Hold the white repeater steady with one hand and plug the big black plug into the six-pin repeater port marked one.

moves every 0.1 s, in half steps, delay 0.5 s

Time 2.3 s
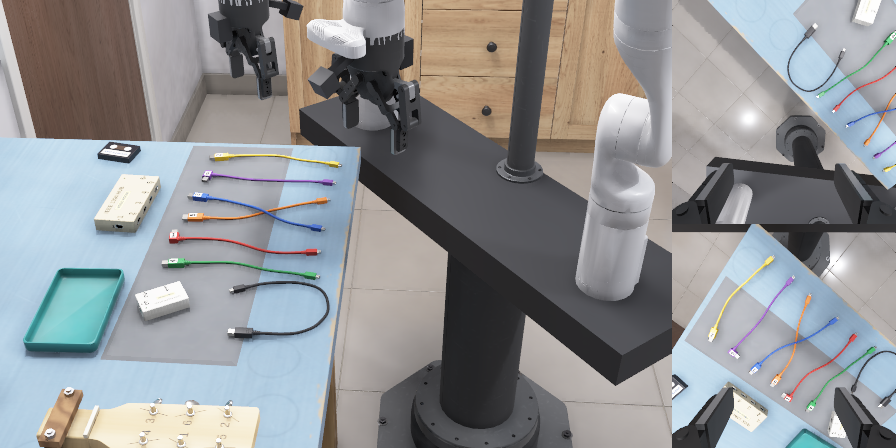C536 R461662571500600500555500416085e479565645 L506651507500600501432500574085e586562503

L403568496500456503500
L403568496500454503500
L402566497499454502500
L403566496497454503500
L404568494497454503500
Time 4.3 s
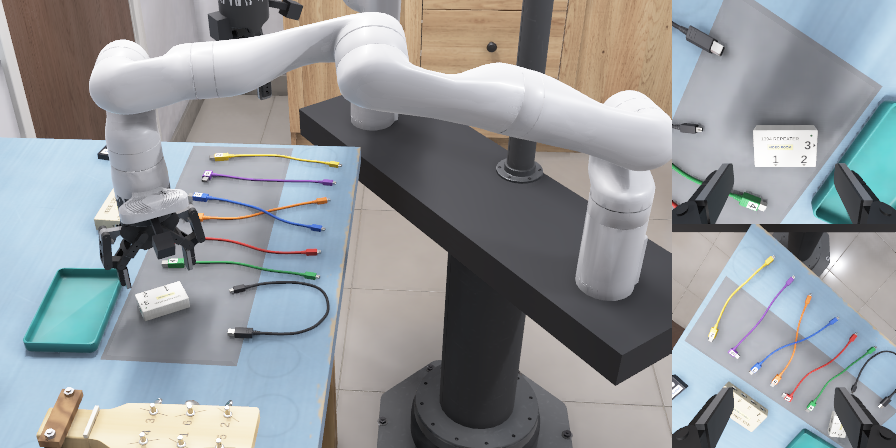C536 R460662571500600500555500416085e479565645 L429704505500600500410500457085e507622508

L500536500
L500524500499500502460
L498510499500500500460
L500502500500500500460
hold
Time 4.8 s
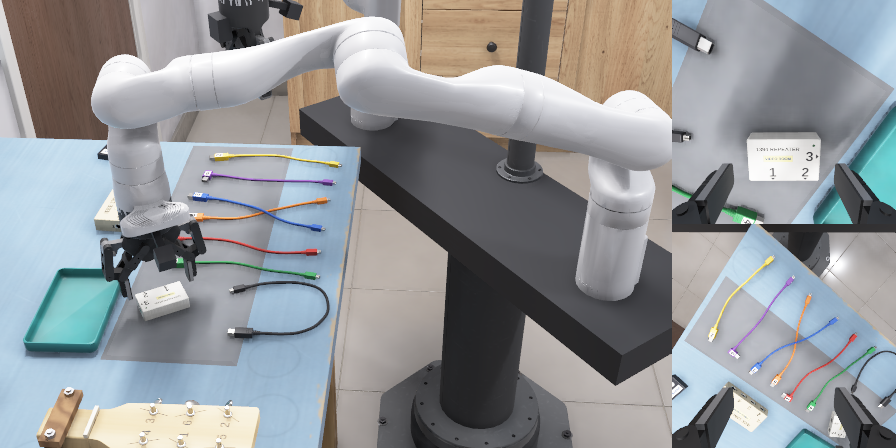C536 R460662571500600500555500416085e479565645 L429712504500600500410500457085e507623507

L499500502500500500460
L498500499500500500460
L500500500500504500490
L500500500500518500490
L500498500500536500490
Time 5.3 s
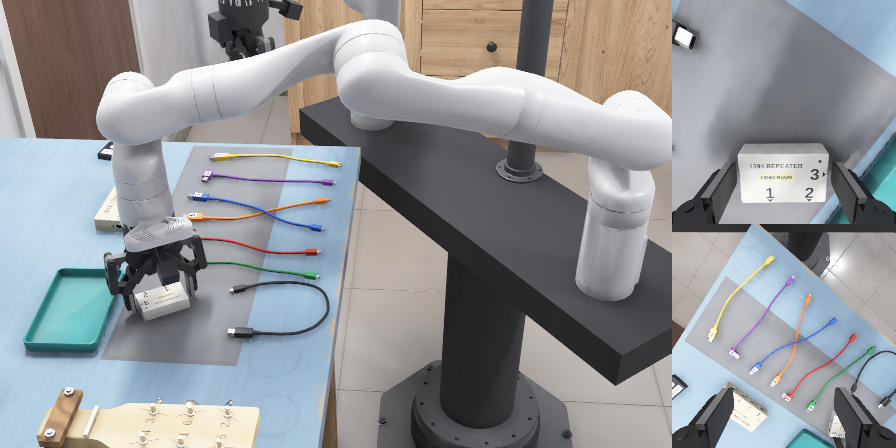C536 R460662571500600500555500416085e479565645 L429715504500600500410500457070e507624506

L500496500500550500500e503506484
L500496500500556500500e502514476
L500500500500558500500e500518474
L500502500500558500500e499520476
L500500500500556500500e499520479
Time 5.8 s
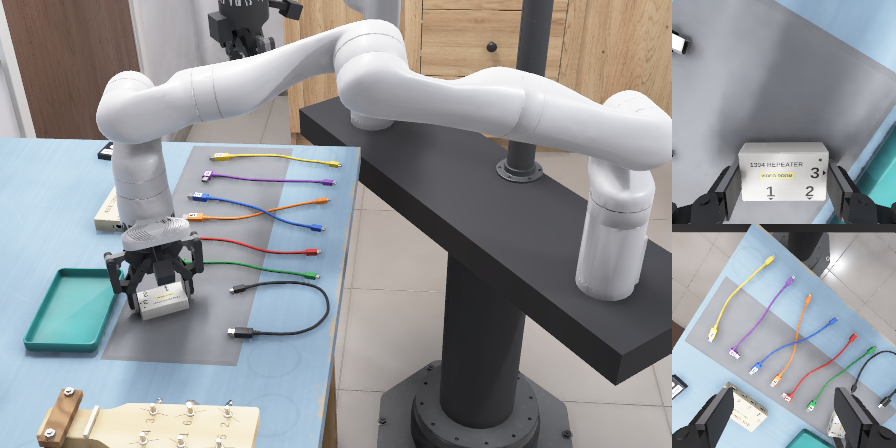C536 R460662571500600500555500416085e479565645 L429715504500600500404500470069e507624506

L500498500500556500500e498522480
L502502501500556500500e498524483
L500502500500554500500e498524483
L500500500500554500500e497524487
L502502501498554499500e496524489
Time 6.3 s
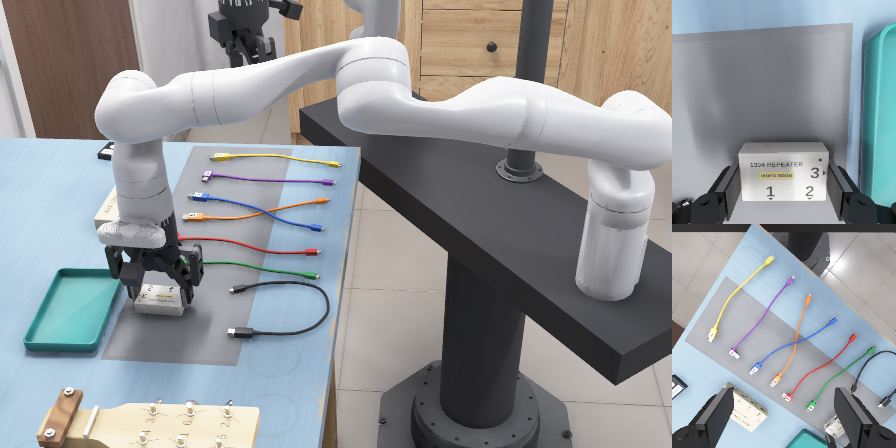C536 R460662571500600500555500416085e479565645 L428714504499600500403499526069e507628499

L500500500500554500500e496524489
L500500500500554500500e498524490
L501502498500550500500e498518493
L500504500500544500500
L500504500500530500516
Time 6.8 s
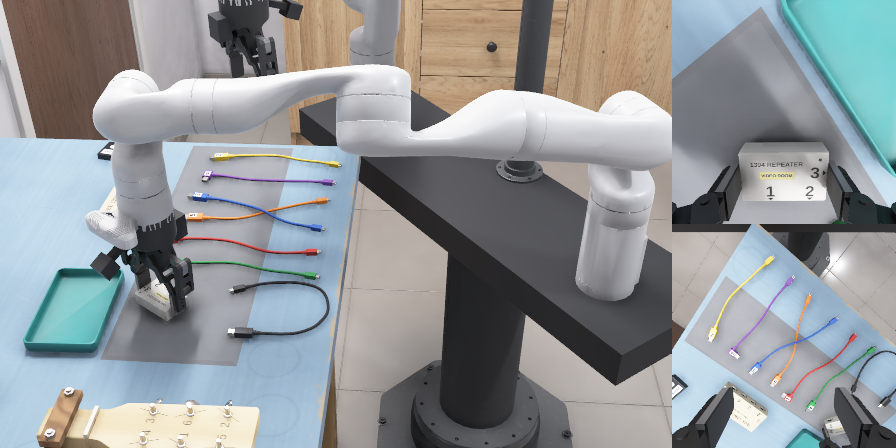C536 R460662571500600500555500416085e479565645 L429715504500600500431500572069e507634495

L499502502500514500500
hold
hold
hold
hold
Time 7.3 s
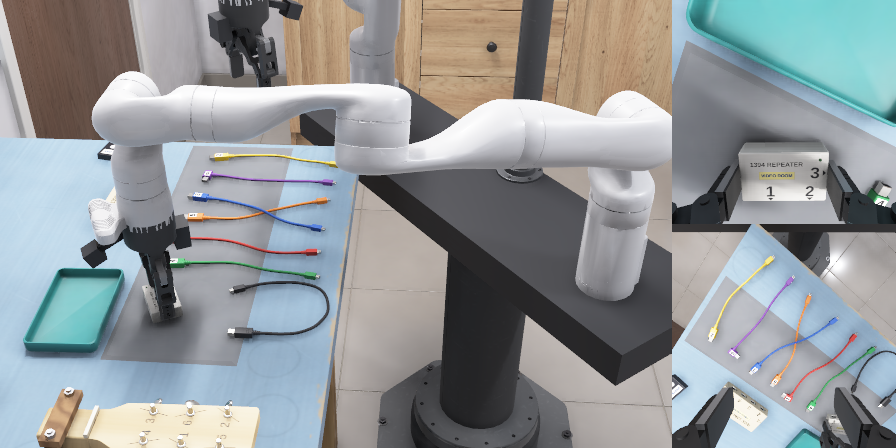C536 R460662571500600500555500416085e479565645 L429715504500600501468499595069e507638493

L500498500
hold
R495506493497506497486 L500490500
R485516480489520494500 L500470500
R473528470482536490500 L505454497500502500500
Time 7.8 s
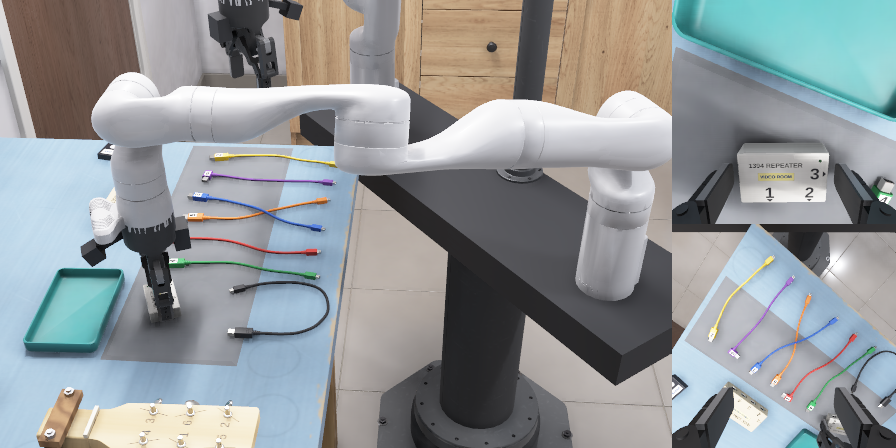C536 R460662571500600500555500416085e479565645 L429715504500600501469499595085e506638493

R466536457476550485500 L522454489500506500500
R461540450473556483500 L540468479498510499500
R459542452474554479500 L554484472500514500500
R461538453475552477500 L564496472500518500460
R459540449475554474500 L572500463500518500460
R458542448476554470500 L573496464501520498460e562480427
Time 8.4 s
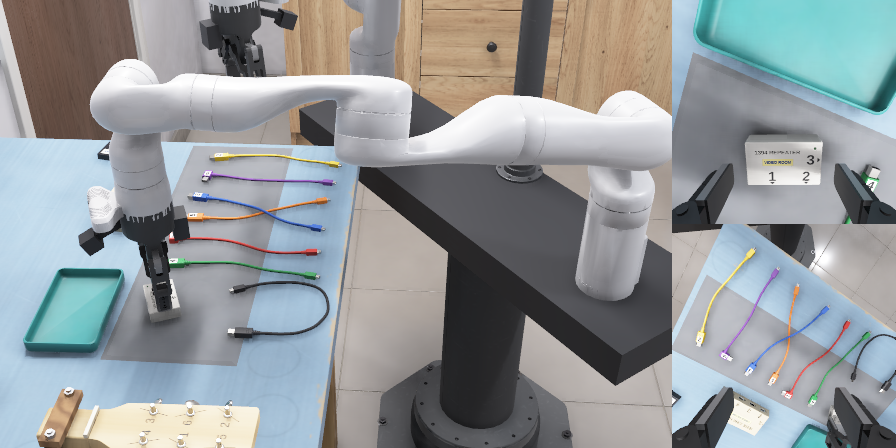C536 R457666567503600493541492409085e477566645 L429709504500600501470499595085e507635494

R456544449477552465500 L573498464501520498500e560486433
R456542449476552463500 L568500467501520498460e557488443
R458542448476550460500 L554498472501516498470
R458542448478548457500 L536498481501510498500
R456542449479546452500 L518500494
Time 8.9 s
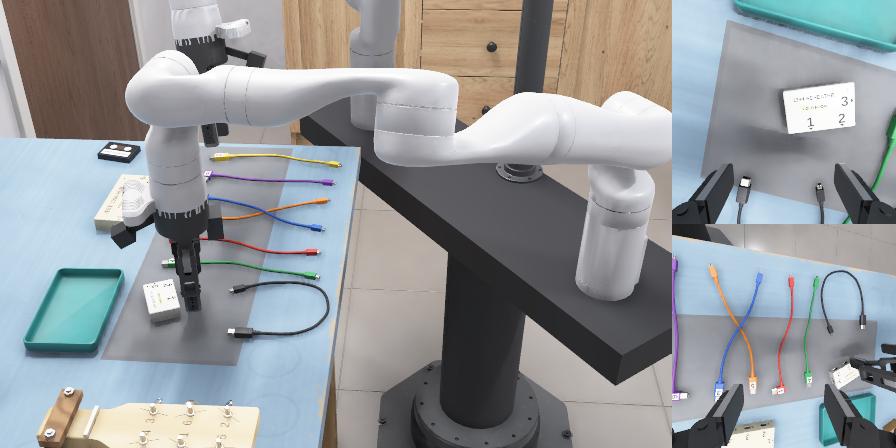C536 R445678552513592463481466408071e464572645 L446705495499600499485500599084e524624471

R458540448481544451500
R455544448482542449500
R459538449481536451500
R466532462486528460500 L500502500
R476518475490520471500
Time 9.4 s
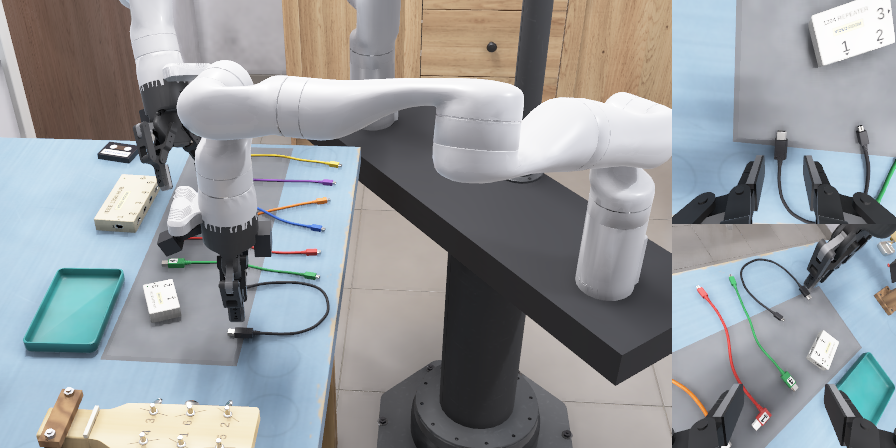C536 R433690537522576439430468436071e442587646 L461704488499600500500500600036e535621461

R491506485
hold
R501498498497500500500
hold
hold
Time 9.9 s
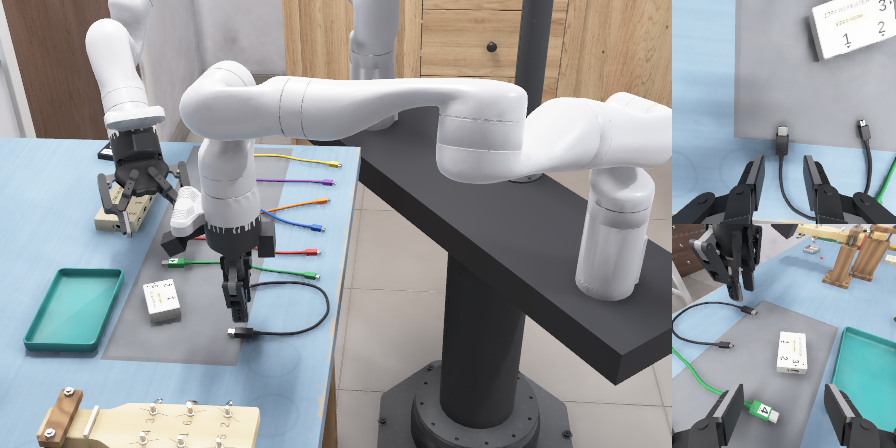C536 R423700525526556421406497467071e422610648 L461704488500600500500500600036e535621461

L498512499500504500500
L500524497500506500500
L503536497498506499500
L501536496499506502492
L500534500500506500500
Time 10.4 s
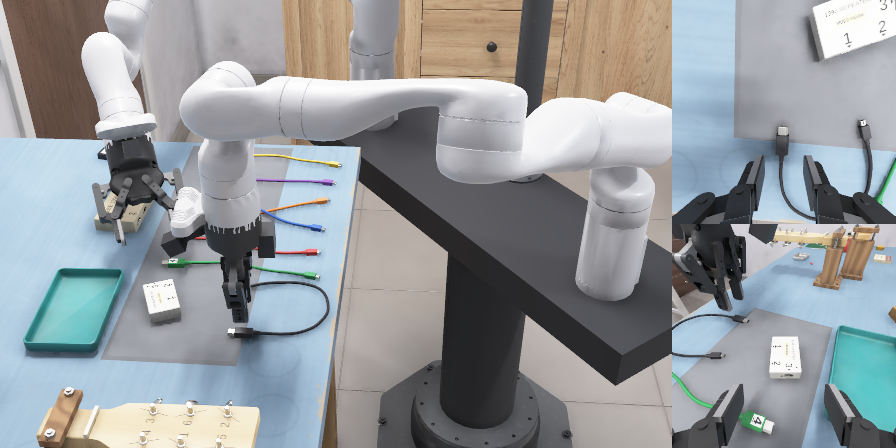C536 R422701524527553419405500469071e421612649 L461704488500600500499500600036e535621461

L501524498
L499510502
L500504500
hold
L500500500500500500472
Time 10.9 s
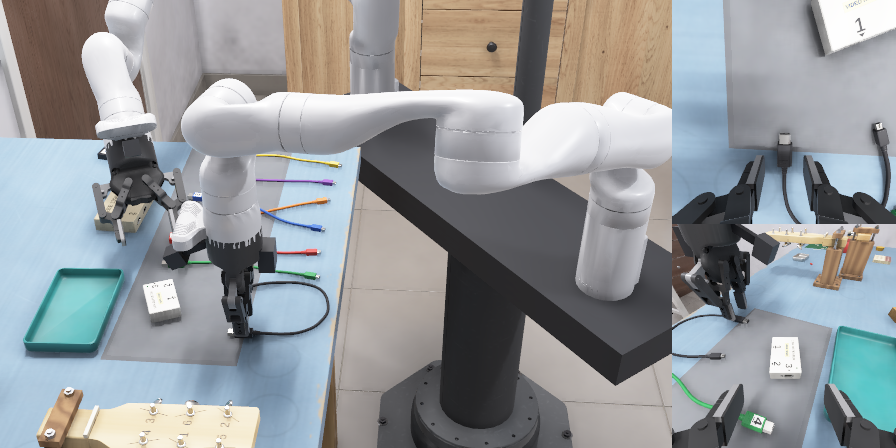C536 R422701524527553419405500469071e421612649 L461712487500600500505500600036e534626459

hold
hold
hold
R498500499 L499498502
R501502496 L497486510500496500500
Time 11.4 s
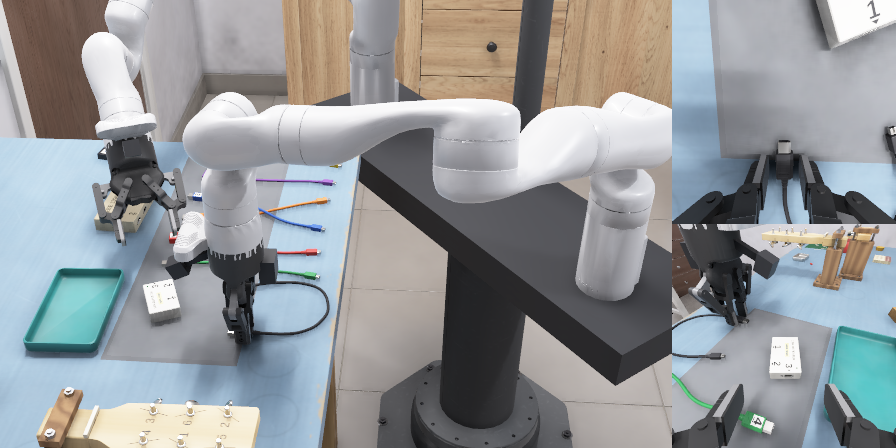C536 R422701524527553419405500469071e421612649 L461715487500600500506500600025e534626459

R503506493 L494474521500490500500
R506508489 L484472539500484500500e479490526
R503508487 L474480551500480497500
R503510487 L466488558500476497500
R504510488 L458492551501474498500
